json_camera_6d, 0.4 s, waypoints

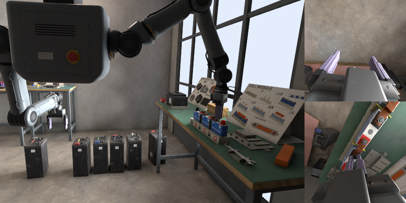R 341 77 940, -3 98 19, 58 -13 80, 12. L -643 173 1242, -3 98 19, 100 2 7, 94. Base. Camera 1175, 3 -98 -19
{"right": {"position": [0.341, 0.077, 0.940], "rotation": [-0.812, -0.136, 0.568, 0.583, -0.133, 0.801], "gripper": 0.012}, "left": {"position": [-0.643, 0.173, 1.242], "rotation": [-0.062, -0.188, 0.980, 0.997, 0.022, 0.068], "gripper": 0.094}, "base": [0.000, 0.000, 0.000]}

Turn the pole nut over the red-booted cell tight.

{"right": {"position": [0.335, 0.078, 0.938], "rotation": [0.007, -0.185, 0.983, 0.999, 0.034, -0.001], "gripper": 0.000}, "left": {"position": [-0.643, 0.174, 1.242], "rotation": [-0.062, -0.188, 0.980, 0.997, 0.022, 0.068], "gripper": 0.094}, "base": [0.000, 0.000, 0.000]}
